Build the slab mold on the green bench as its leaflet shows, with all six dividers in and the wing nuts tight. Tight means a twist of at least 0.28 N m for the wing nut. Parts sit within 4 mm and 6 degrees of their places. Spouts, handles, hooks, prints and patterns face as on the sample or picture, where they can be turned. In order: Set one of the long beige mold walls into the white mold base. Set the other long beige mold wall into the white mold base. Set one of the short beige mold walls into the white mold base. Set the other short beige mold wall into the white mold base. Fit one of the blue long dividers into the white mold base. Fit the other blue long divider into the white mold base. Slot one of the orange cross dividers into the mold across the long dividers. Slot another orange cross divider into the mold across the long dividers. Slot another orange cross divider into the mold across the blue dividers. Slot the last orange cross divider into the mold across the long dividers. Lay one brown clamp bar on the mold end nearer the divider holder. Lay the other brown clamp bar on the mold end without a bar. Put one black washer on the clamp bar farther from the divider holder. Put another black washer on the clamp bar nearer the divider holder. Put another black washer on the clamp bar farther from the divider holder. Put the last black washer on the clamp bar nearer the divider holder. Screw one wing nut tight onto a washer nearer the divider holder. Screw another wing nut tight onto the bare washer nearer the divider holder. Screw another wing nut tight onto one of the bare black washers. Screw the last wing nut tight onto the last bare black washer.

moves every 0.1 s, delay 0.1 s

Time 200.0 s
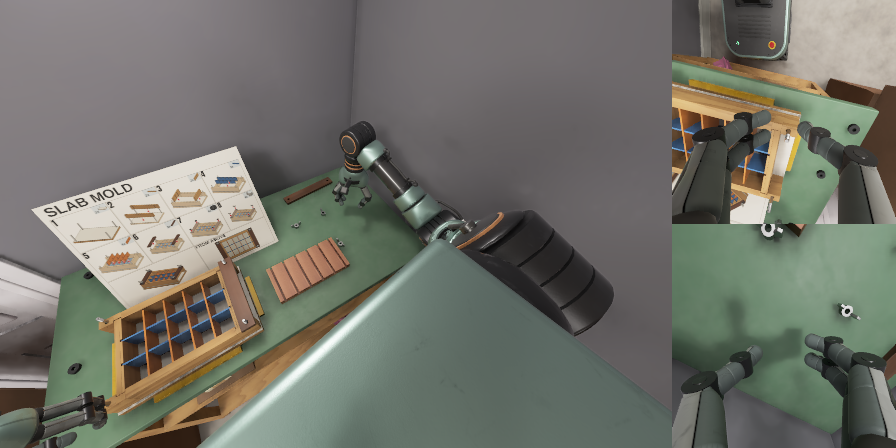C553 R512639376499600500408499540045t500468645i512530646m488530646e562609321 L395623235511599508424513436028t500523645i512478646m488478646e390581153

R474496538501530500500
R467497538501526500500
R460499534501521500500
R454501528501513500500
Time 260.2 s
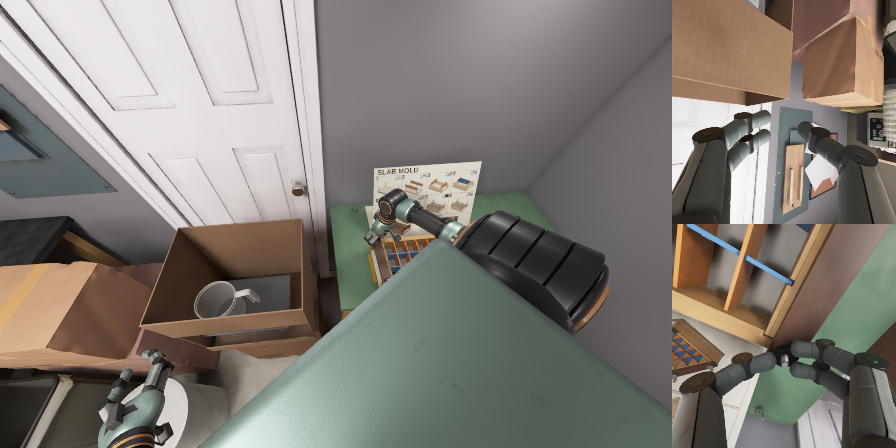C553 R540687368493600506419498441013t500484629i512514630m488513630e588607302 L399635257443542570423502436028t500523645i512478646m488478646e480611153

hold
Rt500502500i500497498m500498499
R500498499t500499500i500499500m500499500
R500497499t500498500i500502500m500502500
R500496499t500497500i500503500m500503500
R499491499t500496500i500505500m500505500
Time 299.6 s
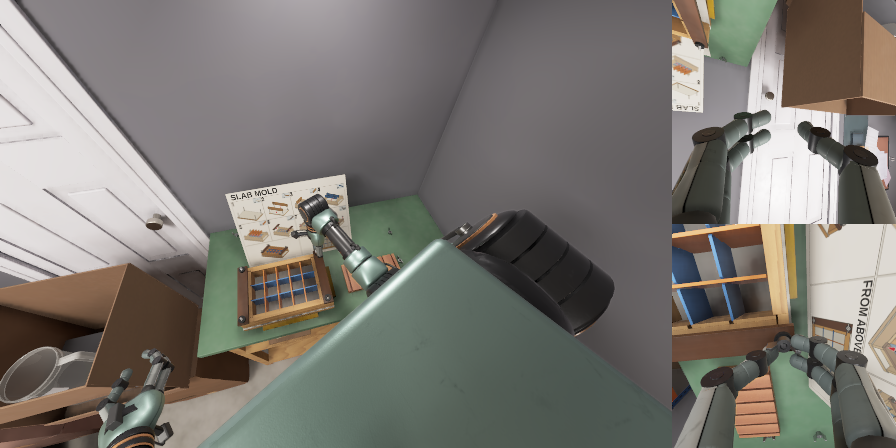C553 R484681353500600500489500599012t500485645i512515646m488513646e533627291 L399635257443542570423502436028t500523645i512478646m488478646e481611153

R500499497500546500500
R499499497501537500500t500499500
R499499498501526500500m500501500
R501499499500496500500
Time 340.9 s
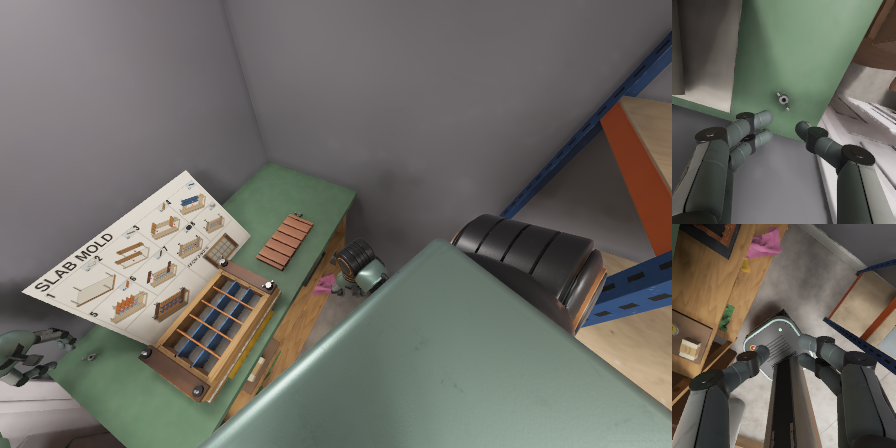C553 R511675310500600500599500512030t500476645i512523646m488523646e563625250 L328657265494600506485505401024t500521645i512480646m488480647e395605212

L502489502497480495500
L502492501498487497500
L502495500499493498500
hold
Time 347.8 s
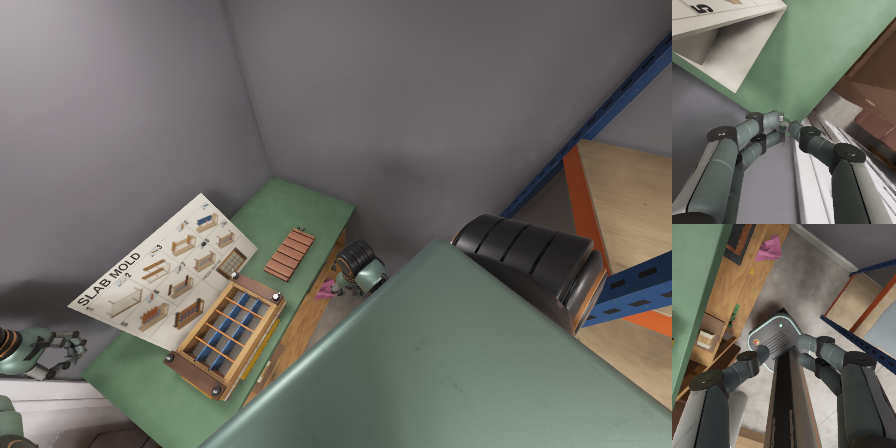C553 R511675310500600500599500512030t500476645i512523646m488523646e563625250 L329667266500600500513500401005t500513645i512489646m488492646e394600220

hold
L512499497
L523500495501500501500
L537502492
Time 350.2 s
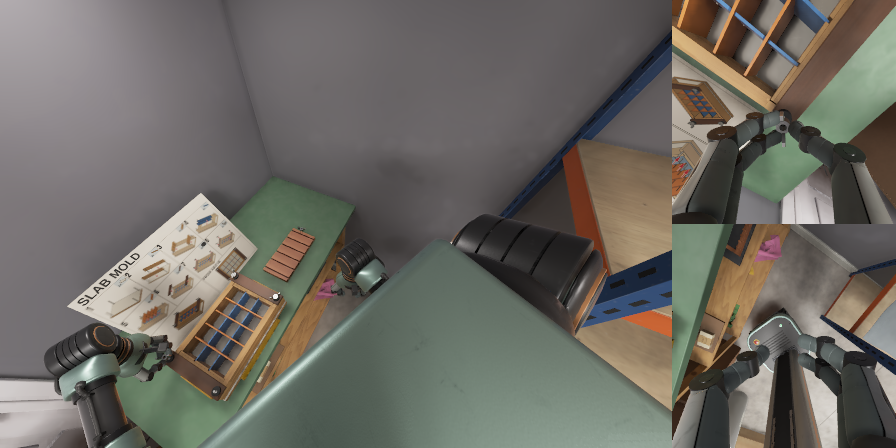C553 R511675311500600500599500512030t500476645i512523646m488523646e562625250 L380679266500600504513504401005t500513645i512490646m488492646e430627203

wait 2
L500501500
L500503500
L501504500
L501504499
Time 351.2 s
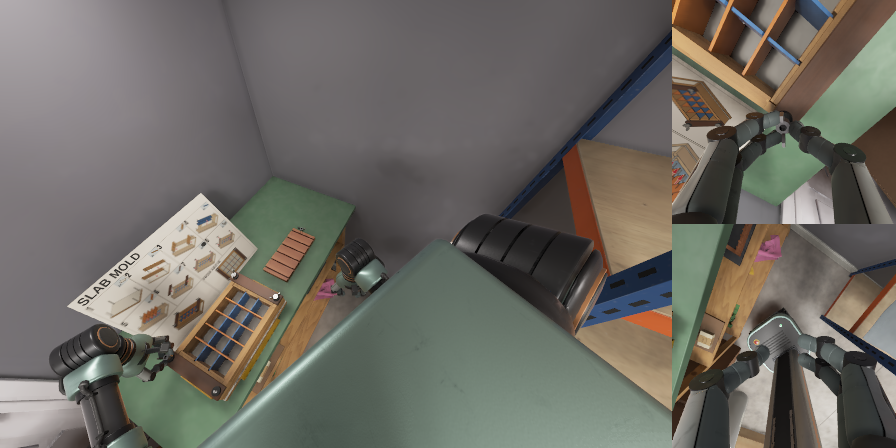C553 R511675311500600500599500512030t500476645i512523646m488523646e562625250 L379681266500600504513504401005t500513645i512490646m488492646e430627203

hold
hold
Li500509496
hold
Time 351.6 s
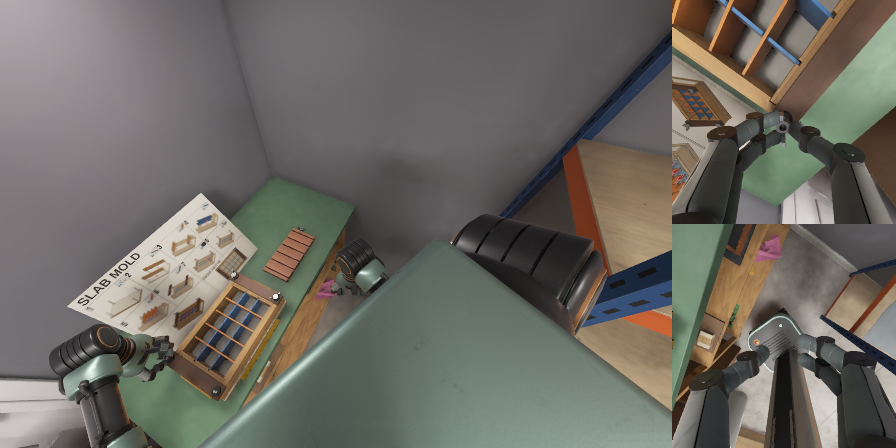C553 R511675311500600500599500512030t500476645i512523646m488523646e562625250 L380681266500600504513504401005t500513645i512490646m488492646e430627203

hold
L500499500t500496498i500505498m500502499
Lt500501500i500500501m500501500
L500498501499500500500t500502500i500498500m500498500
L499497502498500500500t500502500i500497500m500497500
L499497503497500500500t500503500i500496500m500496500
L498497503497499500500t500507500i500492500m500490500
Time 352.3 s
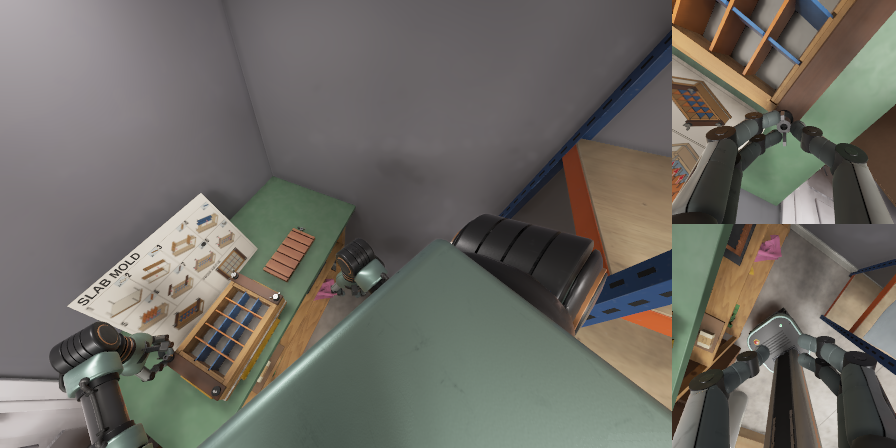C553 R511675311500600500599500512030t500476645i512523646m488523646e562625250 L379680267500600503513503401010t500516645i512488646m488491646e430627204

L491498506499495500500t500512499i500489500m500486500
L484498509500490500500t500512499i500490500
L484499514500488500500t500505500m500492501
L491499518500487500500t500500501
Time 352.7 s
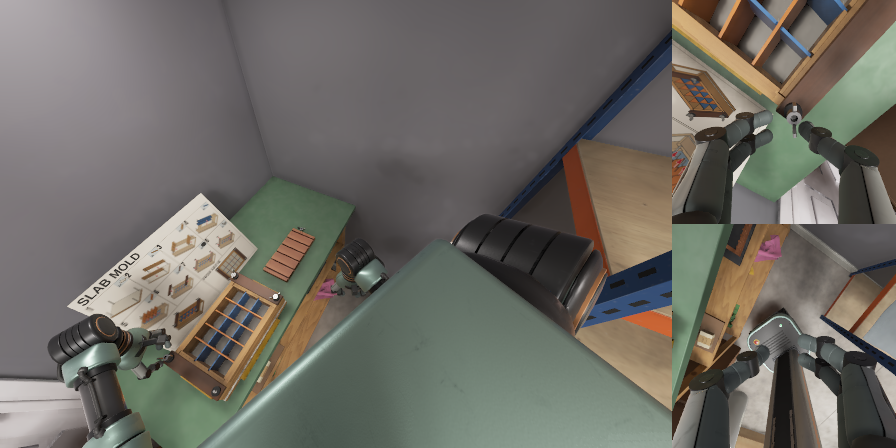C553 R511675311500600500599500512030t500476645i512523646m488523646e562625250 L375680269501600500520500402031t500526645i512478646m488479646e427625208

L501499519500487500500t500496500
L510499517500488501500t500494500
L518499510501488501500t500494499
L524500502501487500500
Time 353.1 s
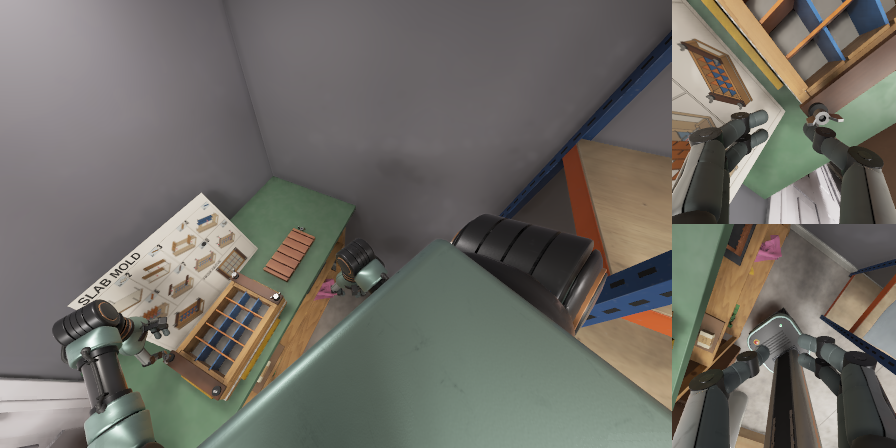C553 R511675311500600500599500512030t500476645i512523646m488523646e563625250 L374680276500600500537500407036t500529646i512475646m488475647e426623216

L521499490500486500500t500497499
L516500481500487500500
L505500475500487500500t500502501
L495501474500487499500t500504501
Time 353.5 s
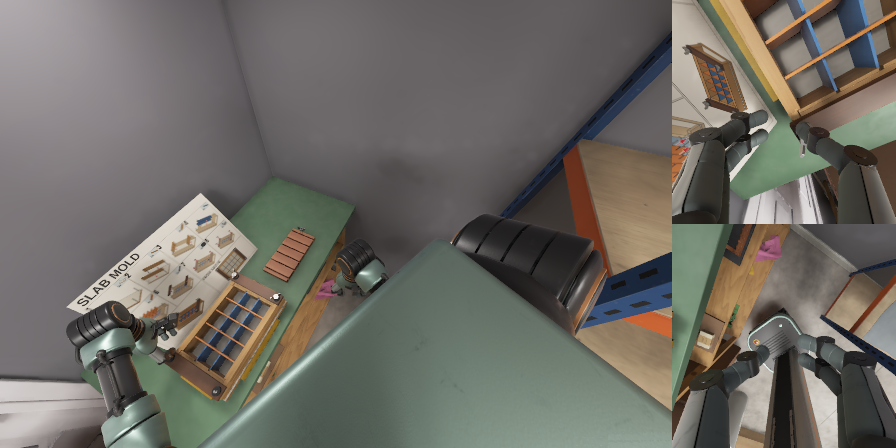C553 R511675310500600500599500512030t500476645i512523646m488523646e562625249 L381680274500600500553500415029t500521644i512475646m488475647e431626212

L483500479500487499500t500505502
L477500487500487500500t500505501
L476499498500488501500t500504501
L479499507500488500500
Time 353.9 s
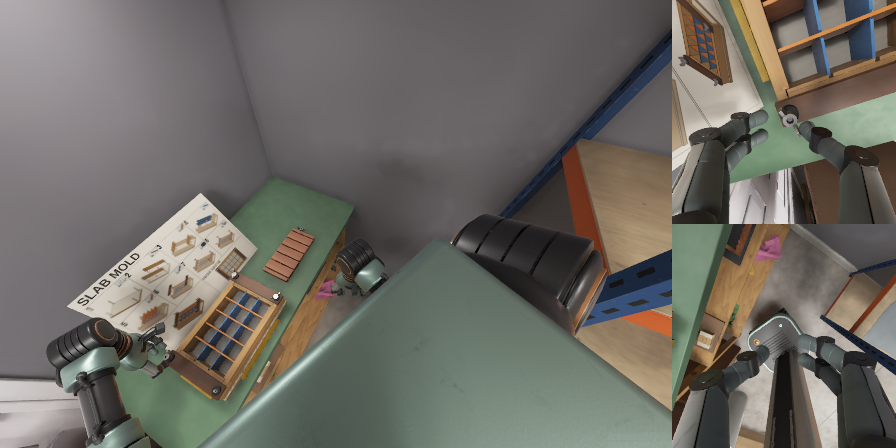C553 R511675311500600500599500512030t500476645i512523646m488523646e562625250 L376680266501600500568500427034t500527646i512475646m488475647e427626206

L486499516500488500500
L495499519500487501500t500497499
L506499518501487501500t500496499
L515499514501487500500t500495499
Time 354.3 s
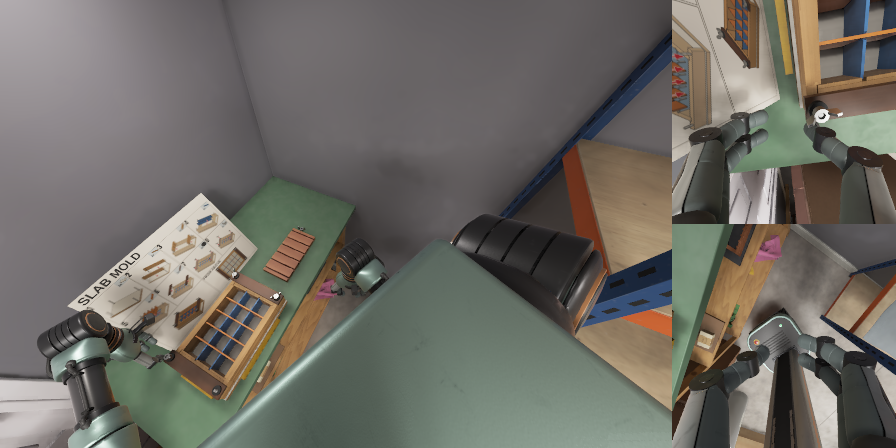C553 R511675311500600500599500512030t500476645i512523646m488523646e562625250 L370680271500600500580500440038t500530646i512475646m488475647e422623212

L521499506501488500500t500496499
L524499496500487500500
L521500485500487500500
L514500477500487500500t500503501
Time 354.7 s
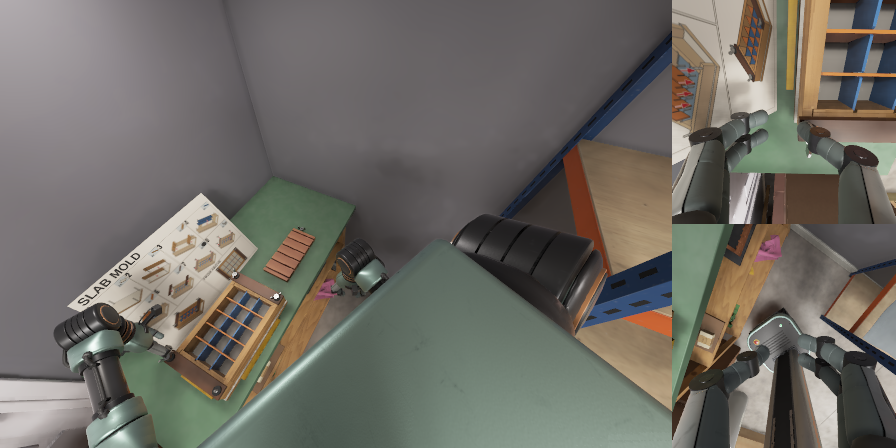C553 R511675310500600500599500512030t500476645i512523646m488523646e563625250 L376680274500600501589501455030t500522644i512475646m488475647e428624213

L502500473500488500500t500504501
L493500474500487499500t500504501
L483500481499487499500t500504501
L478500490499488500500
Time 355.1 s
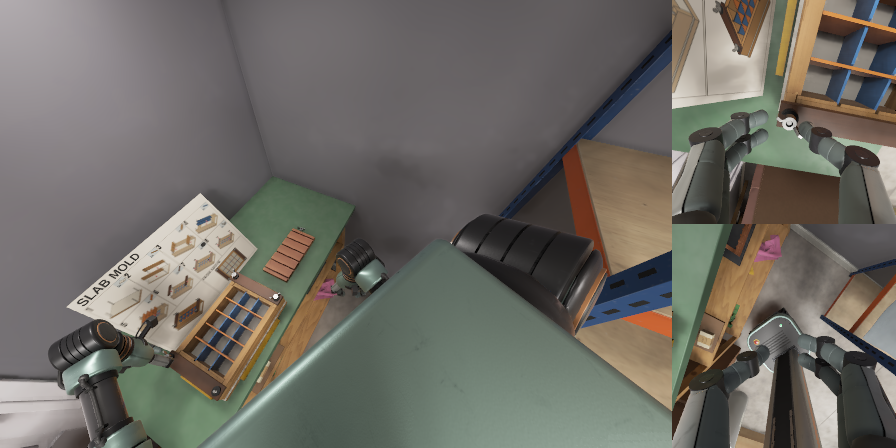C553 R511675310500600500599500512030t500476645i512523646m488523646e562625250 L377680265500600501596500472033t500526645i512475646m488475647e428626204

L477499501500488501500
L482499510500487500500
L491499516500487500500t500496500
L501499518500488501500t500495499
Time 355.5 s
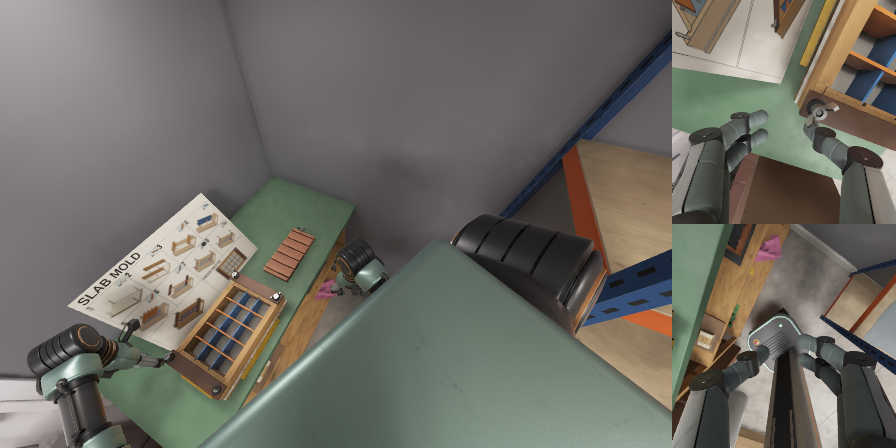C553 R511675311500600500599500512030t500476645i512523646m488523646e562625250 L369680265500600500600500490038t500530646i512475646m488475647e422624205

L511499516501488501500t500495499
L519499512501487500500t500497499
L525500502500487500500
L525500492500487500500
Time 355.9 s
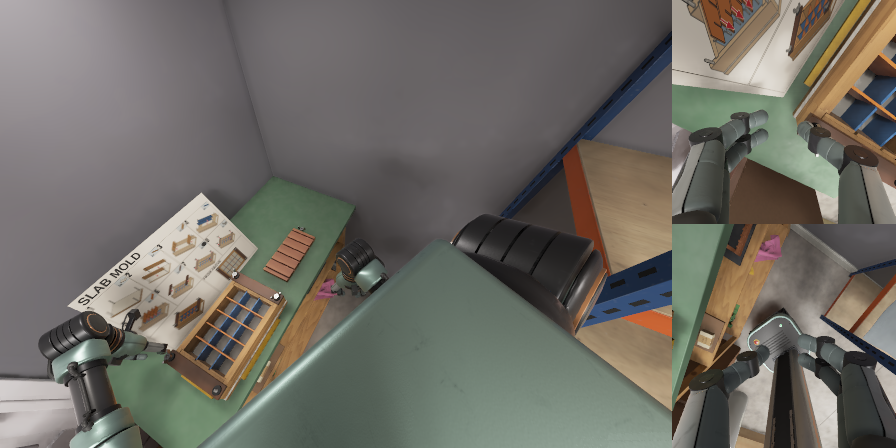C553 R511675311500600500599500512030t500476645i512523646m488523646e563625250 L372680270500600501600500508030t500522645i512475646m488475647e424624210

L520500482500487500500t500504501
L512500476500487500500t500505501
L501500474500488500500t500505501
L492500476500488499500t500503501
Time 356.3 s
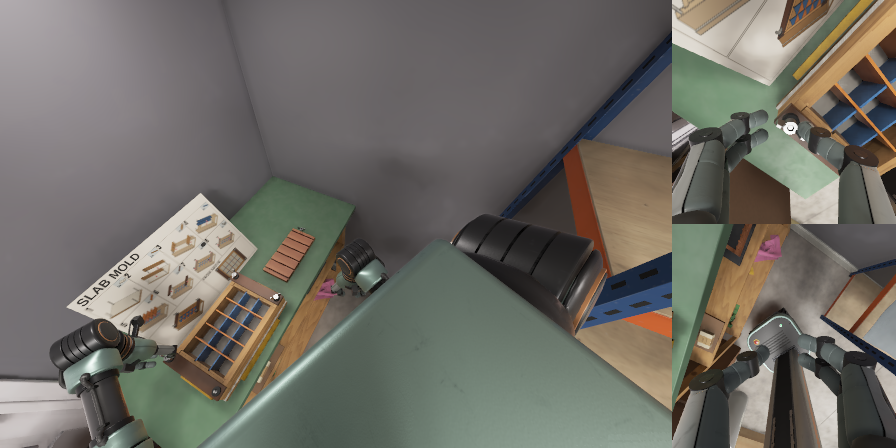C553 R511675310500600500599500512030t500476645i512523646m488523646e562625249 L378680265499600501596501526032t500525645i512475646m488475647e430627203

L483500484500488500500
L479500493500487500500
L481500504500487500500t500497499
L486499513500487500500t500496499
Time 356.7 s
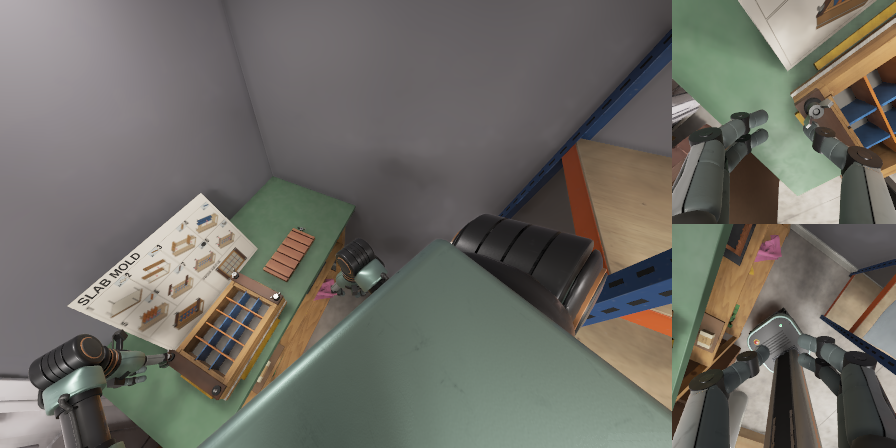C553 R511675311500600500599500512030t500476645i512523646m488523646e562625250 L373681259500600501590500543038t500530647i512475646m488475647e425626199

L496499518500488500500t500495499
L505498520500488501500t500496499
L515499517500487501500
L522499511500488500500
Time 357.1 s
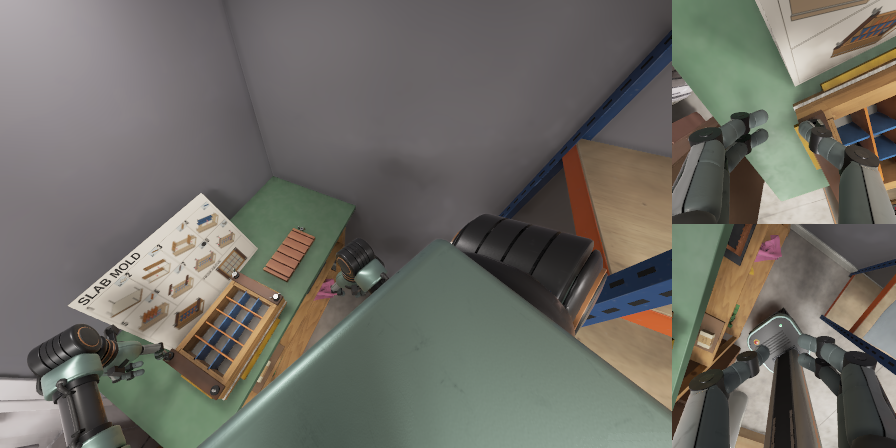C553 R511675311500600500599500512030t500476645i512523646m488523646e562625250 L370681265500600500582500558031t500523645i512475646m488475647e423624205

L525500500500492500500t500504501
L523500492t500506502
L516501493t500506502
L508501499t500505501
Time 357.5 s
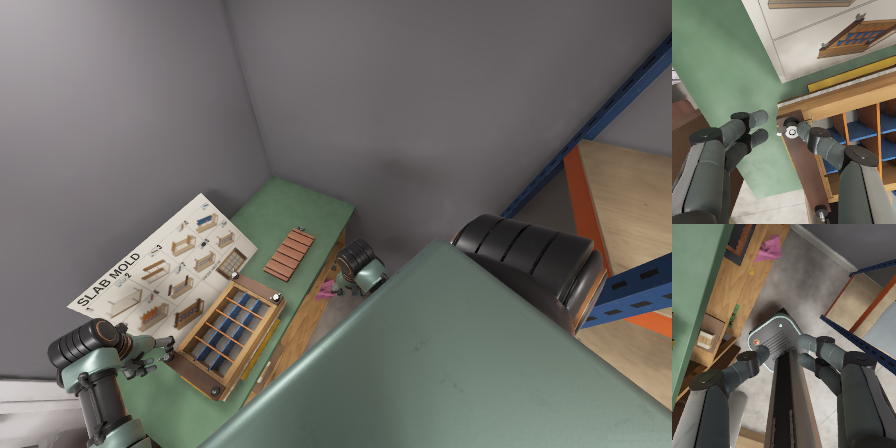C553 R511675310500600500599500512030t500476645i512523646m488523646e563625249 L378681266499600500574501567031t500523645i512475646m488475647e430626204

L502501504
L499501506t500501500
Lt500499500
Lt500498500
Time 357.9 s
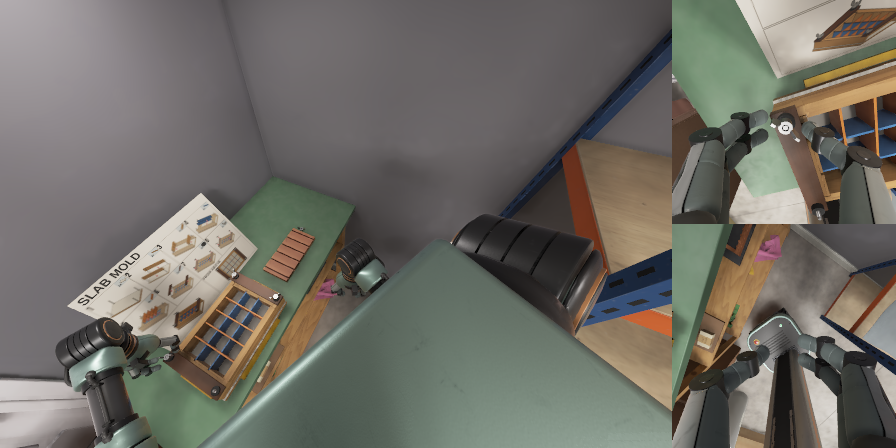C553 R511675311500600500599500512030t500476645i512523646m488523646e562625250 L379681267499600500574501567036t500528646i512475646m488475647e430627207

hold
hold
hold
hold
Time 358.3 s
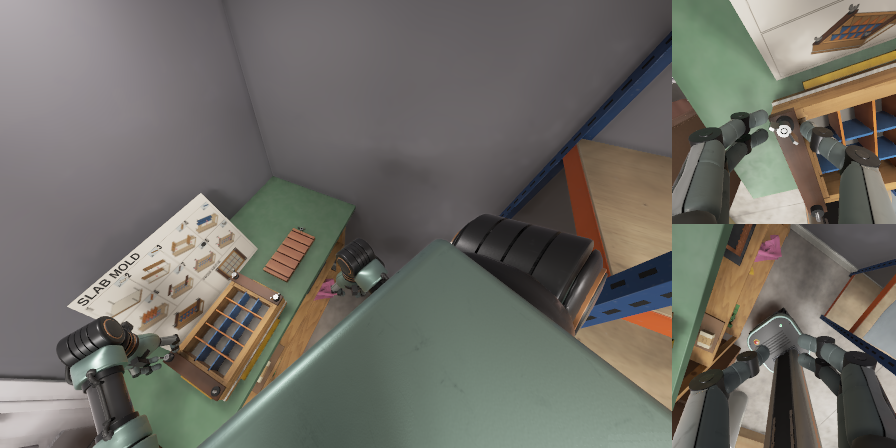C553 R511675310500600500599500512030t500476645i512523646m488523646e562625250 L379681267499600500574501567034t500526646i512475646m488475647e430626206

hold
L499500500
hold
L500499499
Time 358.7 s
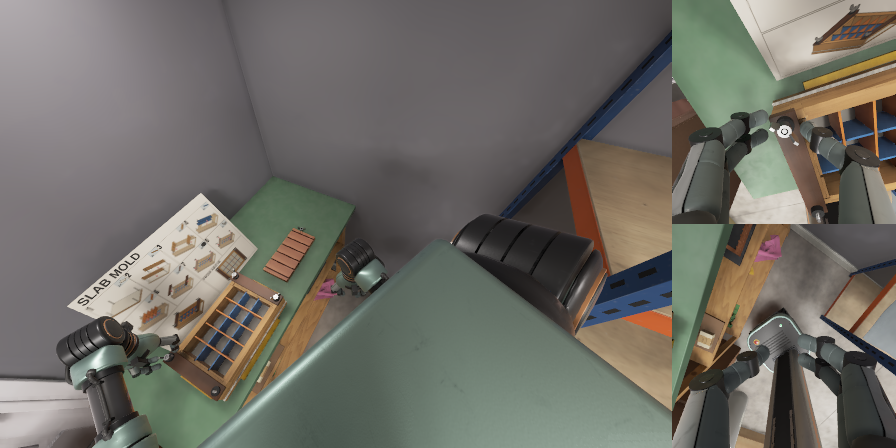C553 R511675311500600500599500512030t500476645i512523646m488523646e562625250 L379682267499600500574501567034t500526646i512475646m488475647e430626206

hold
hold
L501499500500504500500t500494500i500505500m500505500
L501499501500508500500
L501499501500510500500t500494500m500505500
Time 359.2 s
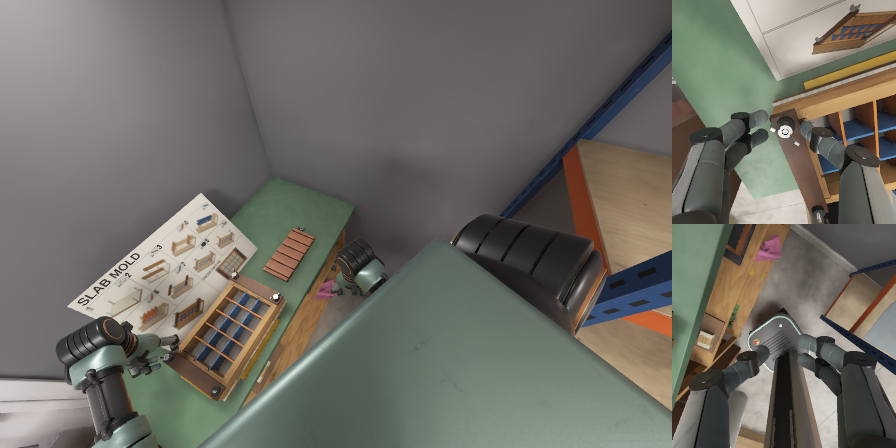C553 R511675311500600500599500512030t500476645i512523646m488523646e562625250 L378682267499600500576501565032t500525646i512476646m488476647e430626207

L501499500501511500500t500495500i500505500m500505500
L501499500501516500500i500505500m500505500
L501499500500523500500t500496498i500502499m500503499
L502499500500533500500t500499500i500502500m500502500
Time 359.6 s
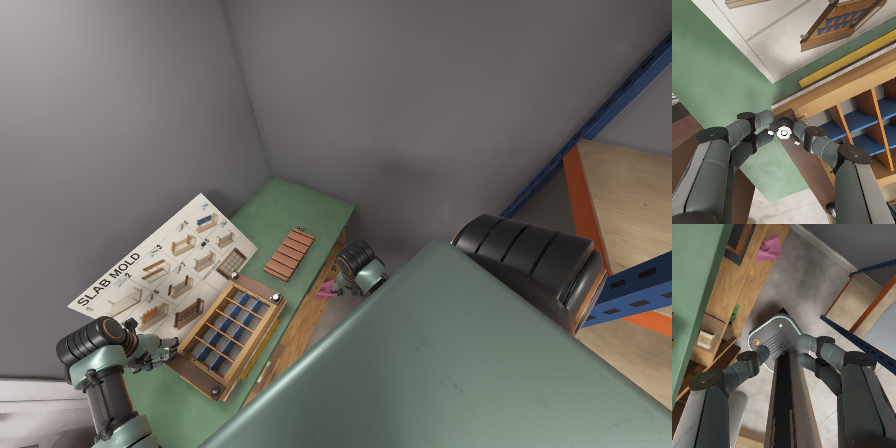C553 R511675311500600500599500512030t500476645i512523646m488523646e562625250 L379682268500600501586500551019t500518646i512482647m488482647e430626206

L503499500500542500500
L503499500500547500500t500497499m500502499
L503500499500549500500t500492497i500505498m500506498
L503500498500550500500t500491497i500506498m500507498
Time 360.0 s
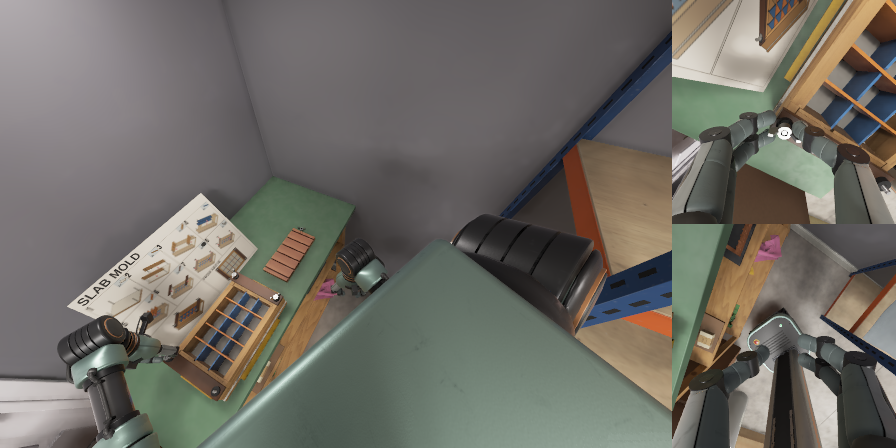C553 R511675310500600500599500512030t500476645i512523646m488523646e562625250 L379682268500600500600500499017t500517646i512483646m488484647e430626207

L503499498500549500500t500494498i500503499m500504499
L502499498500548500500i500501500m500503499
L502499498500549500500t500497499
L502499498500549500500i500499501m500502500
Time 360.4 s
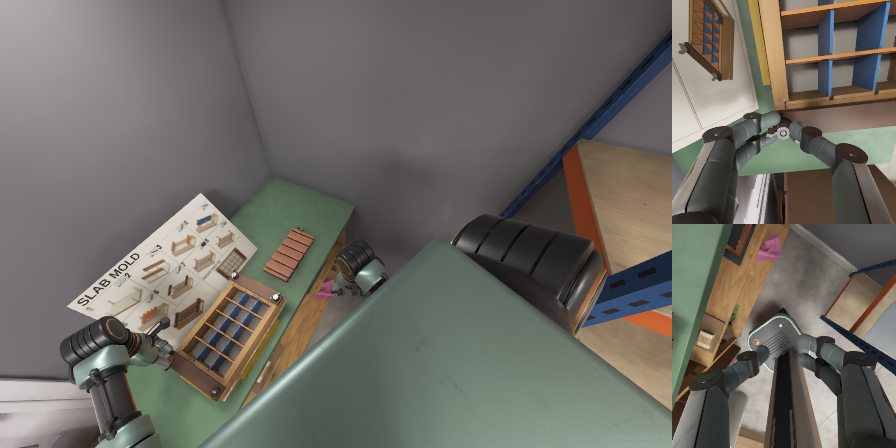C553 R511675311500600500599500512030t500476645i512523646m488523646e562625250 L380682268500600500576500435010t500514645i512488645m488486646e431627207

L501499497500550500500t500499500i500498501m500501500
L501499497500549500500t500499500
L501499497500549500500t500501500m500501500
L500499497500550500500m500499500
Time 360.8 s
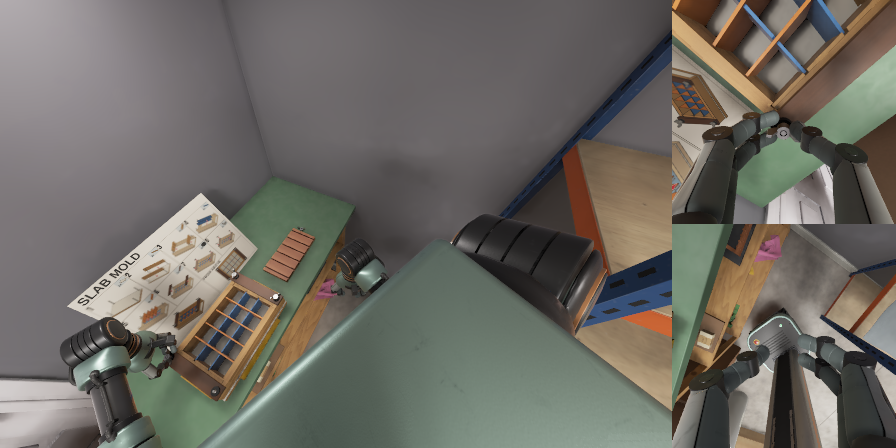C553 R511675311500600500599500512030t500476645i512523646m488523646e562625250 L381682267500600500518500402012t500515645i512486646m488486646e431627206

L500499497500549500500i500499500
L500499497500538500500
L500499498500526500500
L501499500500495500500
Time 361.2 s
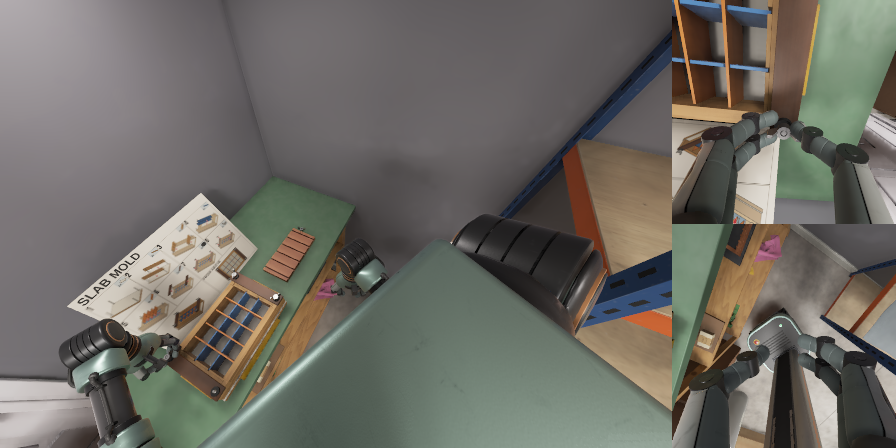C553 R511675311500600500599500512030t500476645i512523646m488523646e562625250 L381682266500600500457500410013t500515645i512486646m488485646e432627205

L501499500
hold
hold
hold
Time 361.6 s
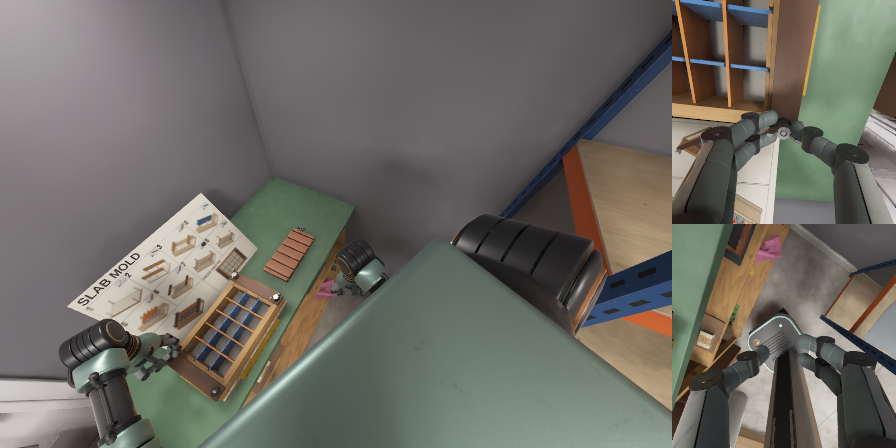C553 R511675311500600500599500512030t500476645i512523646m488523646e562625250 L381682266500600500461500408013t500516645i512485646m488485646e432627205

L501499499500496500500t500501500i500499500
L501496499500492500500t500503500i500497500m500497500
L501488499500493500500t500506501i500494501m500494501
L503479498t500508501i500493501m500493501
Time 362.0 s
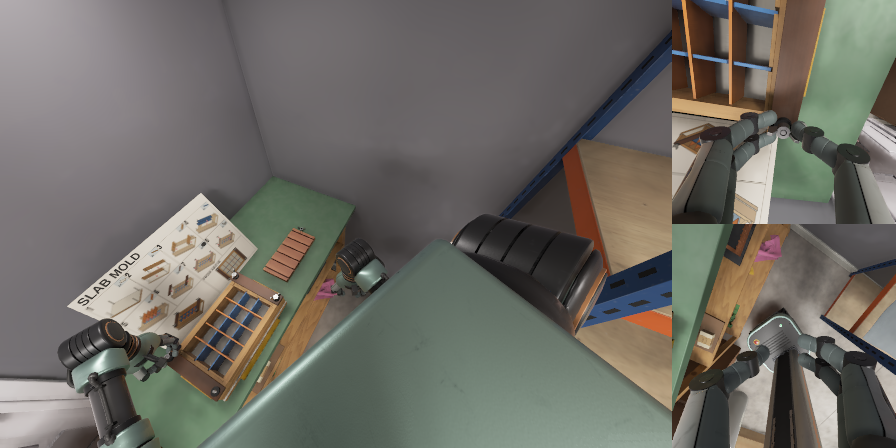C553 R511675311500600500599500512030t500476645i512523646m488523646e562625250 L381681266500600500467500405016t500517645i512484646m488484646e432627205

L515476493500501500500m500494500
L529479486500504500500
L539489482500505500500i500498500
L540497481500505500500
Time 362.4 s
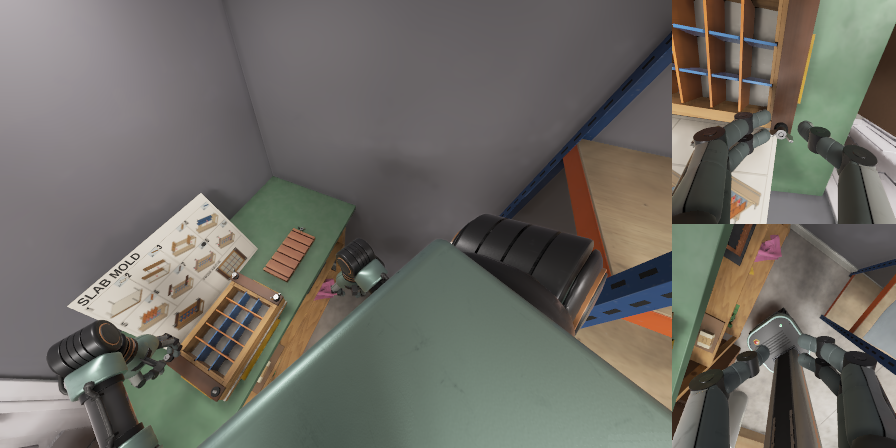C553 R511675310500600500599500512030t500476645i512523646m488523646e563625250 L389672262500600500465500406029t500524646i512478647m488477647e436628202

L530505486500504500500
L517509492
L507508497
L501503499500501500500
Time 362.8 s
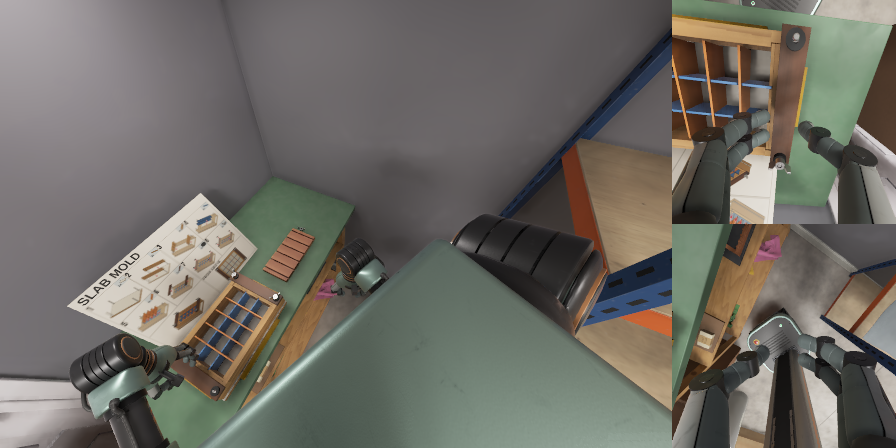C553 R511675311500600500599500512030t500476645i512523646m488523646e562625250 L399675258500600500461500408030t500524646i512477647m488477646e447630197

hold
hold
B500500501
B500499508
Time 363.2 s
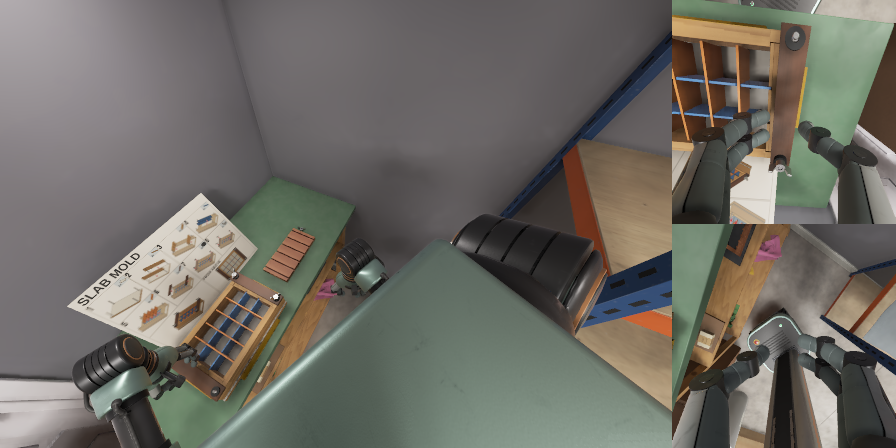C553 R511675311500600500599500512030t500476645i512523646m488523646e562625250 L399675258500600500460500408030t500524646i512477647m488477646e448630197

B501499521
B503498537
B504497551
B505496562
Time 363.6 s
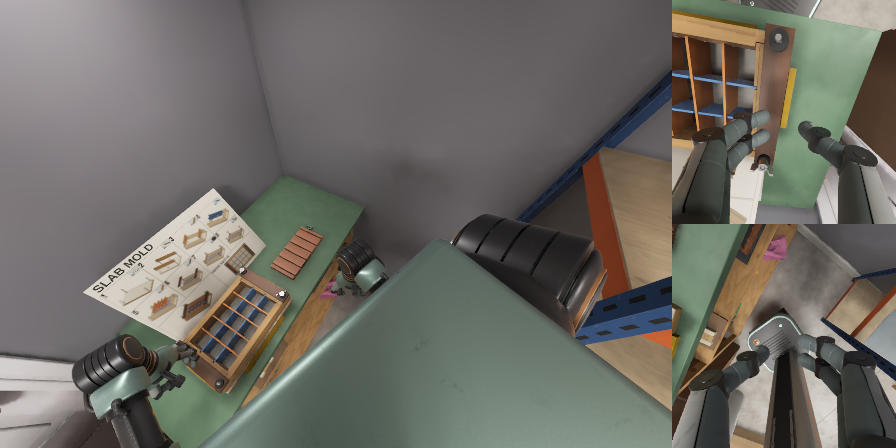C553 R511675311500600500599500512030t500476645i512523646m488523646e562625249 L399675258500600500460500408030t500524646i512477647m488477646e447630198

B505495570
B505495575
B505495578
B505496575
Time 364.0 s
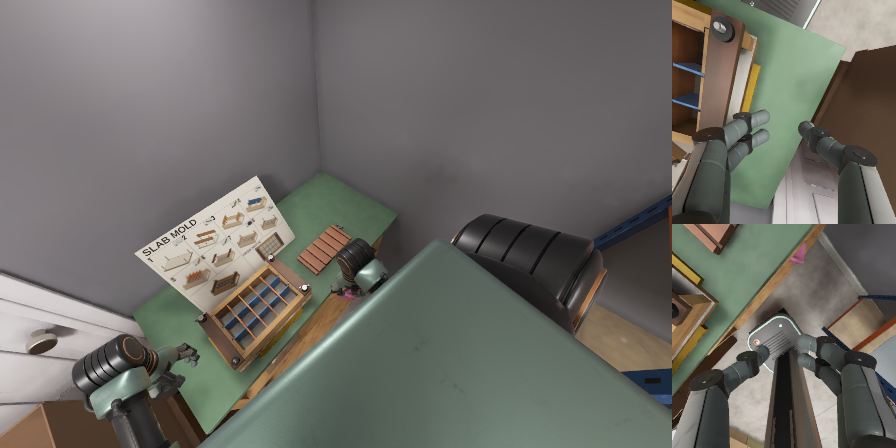C553 R511675311500600500599500512030t500476645i512523646m488523646e563625248 L399675258500600500460500408030t500524646i512477647m488477646e448630198

B505496568
B504496558
B503497547
B502498532
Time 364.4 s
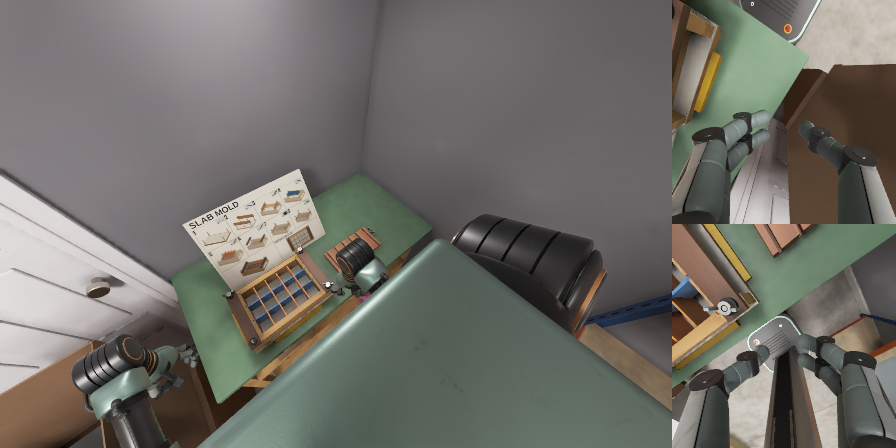C553 R511675311500600500599500512030t500476645i512523646m488523646e563625249 L399675258500600500460500408030t500524646i512477647m488477646e448630198

B501499517
hold
hold
hold
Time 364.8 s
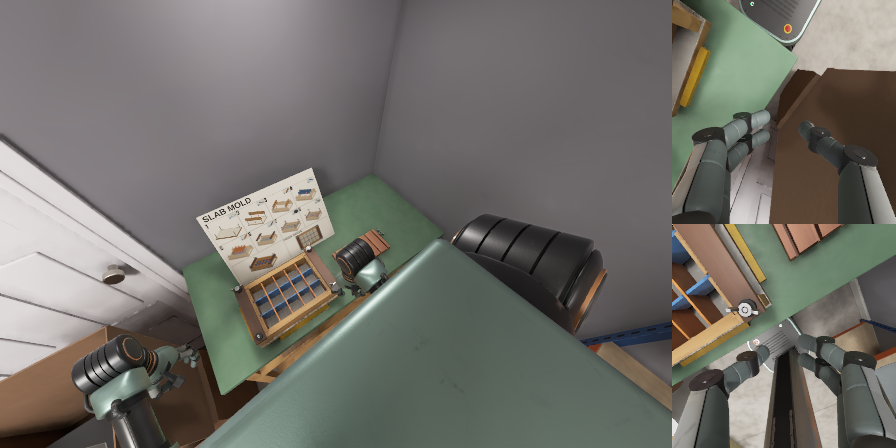C553 R511675311500600500599500512030t500476645i512523646m488523646e562625250 L399675258500600500460500408030t500524646i512477647m488477646e448630197

hold
R505501510500503500500t500501500
R511504522500507500500t500503500i500498500m500498500
R518507536500512500500t500499500i500501500m500501500
